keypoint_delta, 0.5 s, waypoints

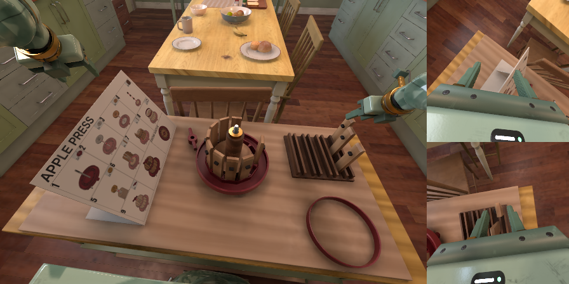R 487 418 440, 2 86 50, 100 1 -4, 40. L -365 263 442, -18 82 54, 95 -1 32, 72. Base. Head 7 52. Camera 598, 0 78 62, 100 0 0

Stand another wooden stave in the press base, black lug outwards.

R499532517501500501501499501 L500500500 B500500500
